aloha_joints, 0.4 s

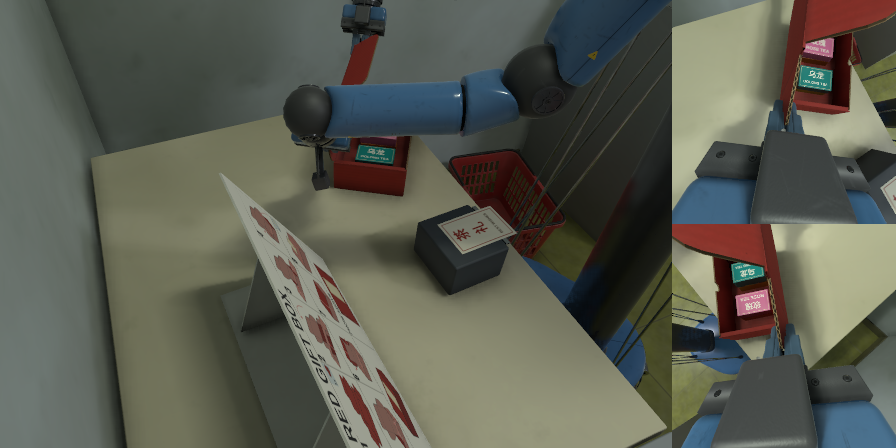R joints 9 21 66 41 -94 -100, 554 -144 940, 0 67 -75, 100 0 1, 8. L joints 10 21 66 41 -94 -100, 550 153 940, 0 -67 -74, -100 0 0, 6. Torso joints 824. Base. Camera 378 922 1537, 14 -68 -72, -98 -21 0
[0.183, 0.358, 1.156, 0.721, -1.646, -1.747, 0.07, 0.162, 0.366, 1.146, 0.720, -1.633, -1.739, 0.08, 0.824, 0.000, 0.000, 0.000]

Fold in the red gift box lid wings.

[0.183, 0.358, 1.157, 0.720, -1.647, -1.746, 0.04, 0.163, 0.367, 1.144, 0.720, -1.632, -1.740, 0.04, 0.824, 0.000, 0.000, 0.000]
